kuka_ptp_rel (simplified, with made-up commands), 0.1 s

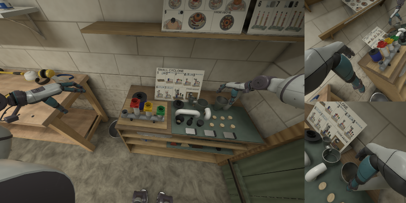R joints 102 66 -117 83 103 -28 -13, 732 -497 176, 1 0 -100, 92 39 1, 111, tips 21 -8 153, 30 124 155, 6 124 155. L joints -13 41 46 126 87 -69 -29, 444 482 335, 36 -20 -91, -79 45 -41, 119, tips 21 14 152, 30 -130 154, 6 -130 154. Torso joints 557. Base. Camera 121 9 754, 65 7 -75, 11 -99 0

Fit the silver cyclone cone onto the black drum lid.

R: PTP_REL {A1 -0.36, A2 -0.03, A3 0.01, A4 -0.05, A5 -0.03, A6 0.34, A7 -0.06}
R: GRIP(111.0)
L: PTP_REL {A1 -0.02, A2 -0.03, A3 0.05, A4 0.01, A5 0.03, A6 -0.02, A7 -0.02}
